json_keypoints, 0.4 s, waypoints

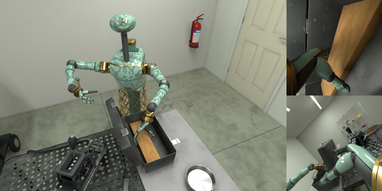R 433 -137 224, -9 100 -3, 99 9 6, 81, tips 13 -10 103, 18 89 104, 3 90 105. L 585 189 30, 38 31 -87, -48 87 10, 81, tips 13 15 101, 17 -96 100, 4 -95 103. Camera 1246 292 905, -77 -12 -63, -12 99 -4
{"right": {"points": [444.1, -256.4, 227.8, 383.4, -141.5, 220.9, 483.4, -132.4, 227.0], "thumb": [12.6, -10.3, 103.3], "index": [17.8, 89.0, 104.3], "middle": [3.4, 89.6, 105.3]}, "left": {"points": [538.9, 151.2, 134.3, 560.4, 232.5, 34.9, 608.8, 144.9, 24.7], "thumb": [12.8, 14.9, 101.2], "index": [17.4, -96.4, 99.9], "middle": [3.8, -94.5, 103.0]}}

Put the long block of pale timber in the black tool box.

{"right": {"points": [444.2, -256.2, 227.9, 383.5, -141.3, 220.9, 483.5, -132.2, 227.0]}, "left": {"points": [537.3, 150.4, 167.3, 558.7, 231.6, 67.9, 607.1, 144.0, 57.6], "thumb": [12.9, 15.4, 101.0], "index": [17.5, -94.0, 101.5], "middle": [3.8, -94.5, 103.1]}}
